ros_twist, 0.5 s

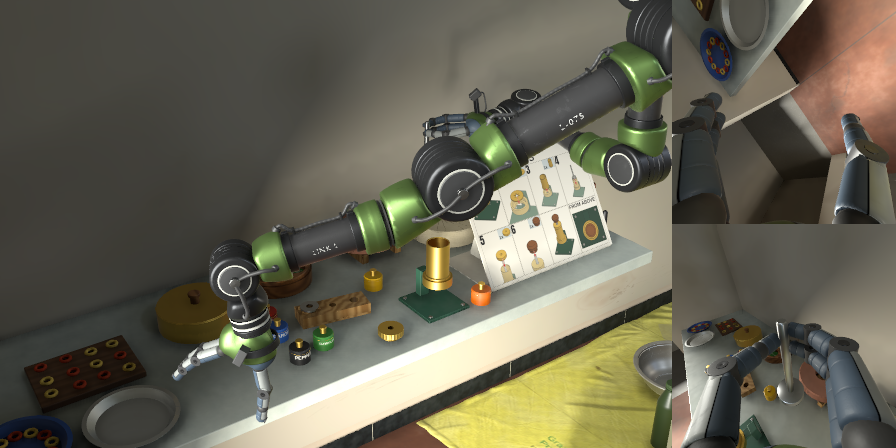R 529 -357 385, 98 12 -14, 12 -99 1, 6, tips 0 -12 144, 12 11 146, -12 11 146. L 733 484 239, 48 0 -88, -88 0 -48, 126, tips 0 75 145, 12 -74 147, -12 -74 147. Base. Camera 261 1439 1061, 24 -86 -45, -97 -25 -4

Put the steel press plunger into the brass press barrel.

right_twist: {linear: {x: -0.069, y: 0.228, z: -0.043}, angular: {x: -0.01, y: 0.00, z: 0.51}}
right_gripper: {position: 0.000}
right_thumb: {thumb_x: 0.000, thumb_y: 0.000, thumb_z: 0.000}
right_index: {index_x: 0.000, index_y: 0.000, index_z: 0.000}
right_middle: {middle_x: 0.000, middle_y: 0.000, middle_z: 0.000}
left_twist: {linear: {x: 0.000, y: 0.001, z: 0.000}, angular: {x: 0.00, y: 0.00, z: 0.00}}
left_gripper: {position: 0.126}
left_thumb: {thumb_x: 0.000, thumb_y: 0.000, thumb_z: 0.000}
left_index: {index_x: 0.000, index_y: 0.000, index_z: 0.000}
left_middle: {middle_x: 0.000, middle_y: 0.000, middle_z: 0.000}
cmd_vel: {linear: {x: 0.000, y: 0.000}, angular: {z: 0.000}}
